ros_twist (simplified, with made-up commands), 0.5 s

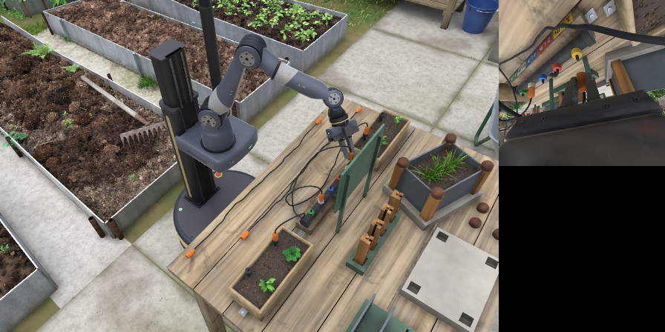R 633 139 145, 55 -22 -80, 38 92 1, 17. Base. Camera 1018 -818 1220, -45 48 -75, 77 63 -6

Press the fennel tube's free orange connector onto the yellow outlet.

twist: {linear: {x: 0.001, y: 0.000, z: -0.031}, angular: {x: -0.02, y: 0.00, z: 0.00}}
gripper: {position: 0.000}
cmd_vel: {linear: {x: 0.000, y: 0.000}, angular: {z: 0.000}}
